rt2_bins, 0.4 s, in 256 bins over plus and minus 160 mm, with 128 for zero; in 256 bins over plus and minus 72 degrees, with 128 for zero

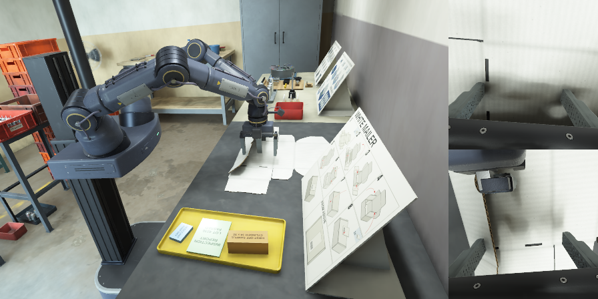R 619 -61 53, 1 1 -100, 98 -17 1, 110. L 631 82 15, 2 0 -100, -18 -98 0, 110. Base. Camera 609 -971 541, -12 88 -46, 99 9 -9

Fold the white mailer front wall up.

0 128 128 128 128 128 128 0 128 128 128 128 128 128 0 128 128 128
